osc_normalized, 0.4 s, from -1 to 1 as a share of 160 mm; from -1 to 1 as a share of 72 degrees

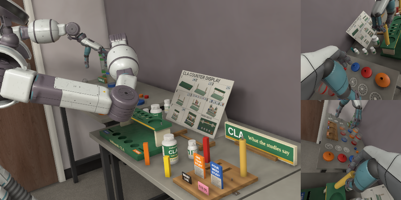R 603 261 285, 0 1 -100, 26 97 1, 14, tips 22 39 153, 34 74 154, 8 73 155. L 521 570 333, 0 0 -100, -94 34 0, 98, tips 22 1 154, 34 -117 155, 9 -117 154. Base. Camera 269 -1640 744, 24 93 -29, 96 -28 -10

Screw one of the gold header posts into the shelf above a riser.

[0.017, 0.000, -0.030, -0.001, -0.007, 0.000, 0.99, 0.000, 0.000, 0.000, 0.000, 0.000, 0.000, 0.000, 0.000, 0.000, 0.000, 0.000, 0.000, 0.000, 0.000, 0.000, -0.64, 0.000, 0.000, 0.000, 0.000, 0.000, 0.000, 0.000, 0.000, 0.000, 0.000, 0.000, 0.000]
